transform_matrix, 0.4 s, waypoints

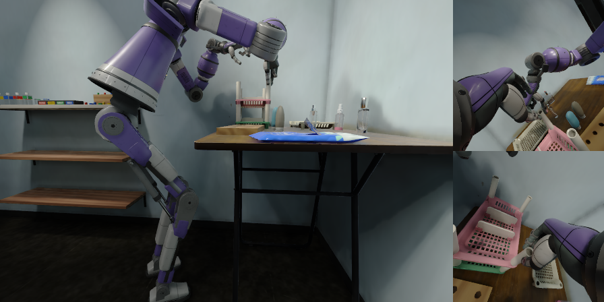R 522 -55 977, 1 1 -100, 73 69 1, 14, tips 14 30 124, 23 59 125, 6 59 125, -10 43 56. L 427 35 1104, 29 -50 -82, -41 71 -58, 40, tips 15 -19 124, 23 -74 126, 6 -74 126, -10 -40 66. Base. Camera -90 -933 806, 40 90 -16, 92 -40 0
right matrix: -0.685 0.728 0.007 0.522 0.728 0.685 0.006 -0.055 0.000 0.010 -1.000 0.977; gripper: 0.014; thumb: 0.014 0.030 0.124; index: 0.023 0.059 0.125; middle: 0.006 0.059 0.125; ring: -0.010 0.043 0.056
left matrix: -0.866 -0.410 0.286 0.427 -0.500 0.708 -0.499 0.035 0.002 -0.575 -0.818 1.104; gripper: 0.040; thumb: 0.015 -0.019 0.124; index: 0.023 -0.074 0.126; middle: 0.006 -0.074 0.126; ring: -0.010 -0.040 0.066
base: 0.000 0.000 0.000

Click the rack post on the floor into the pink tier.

right matrix: -0.679 0.734 0.003 0.523 0.734 0.679 0.003 -0.055 0.001 0.004 -1.000 0.976; gripper: 0.020; thumb: 0.014 0.026 0.124; index: 0.024 0.062 0.125; middle: 0.006 0.062 0.125; ring: -0.010 0.042 0.057
left thumb: 0.015 -0.019 0.125
